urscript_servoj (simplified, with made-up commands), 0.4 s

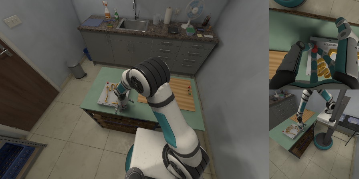R joints -50 40 110 -4 25 8, 392 386 889, 7 3 -100, 69 72 7, 11, tips 0 -14 146, 89 -29 145, 8 11 146, -7 9 146, -89 -29 145. Torso joints 763. Base. Head 12 54. Camera 13 204 1699, 57 11 -81, 20 -98 0
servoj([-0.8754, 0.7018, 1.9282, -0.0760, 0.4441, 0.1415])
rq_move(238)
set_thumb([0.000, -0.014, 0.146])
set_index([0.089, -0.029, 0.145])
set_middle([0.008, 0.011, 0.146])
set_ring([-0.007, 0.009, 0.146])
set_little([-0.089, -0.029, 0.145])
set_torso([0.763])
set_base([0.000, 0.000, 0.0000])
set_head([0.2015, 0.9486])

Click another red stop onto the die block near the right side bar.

servoj([-0.8751, 0.7102, 1.9251, -0.0769, 0.4392, 0.1422])
rq_move(254)
set_thumb([0.003, 0.008, 0.131])
set_middle([-0.003, -0.011, 0.129])
set_ring([-0.002, 0.000, 0.140])
